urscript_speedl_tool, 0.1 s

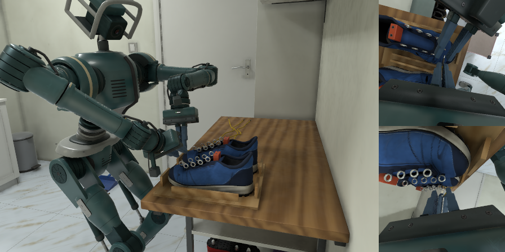R -39 323 864, 50 50 71, -84 48 25, 22. L -32 314 899, 4 92 -39, -96 14 25, 4. Base. Camera 435, -1 27 96, 100 3 0

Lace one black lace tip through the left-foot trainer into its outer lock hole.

speedl(in_tool([0.028, 0.003, -0.035, -0.27, 0.54, 0.23]), a=5) # right
rq_move(205) # right
speedl(in_tool([0.001, -0.002, 0.026, 0.00, 0.10, 0.07]), a=5) # left
rq_move(254) # left
set_base([0.000, 0.000, 0.00])
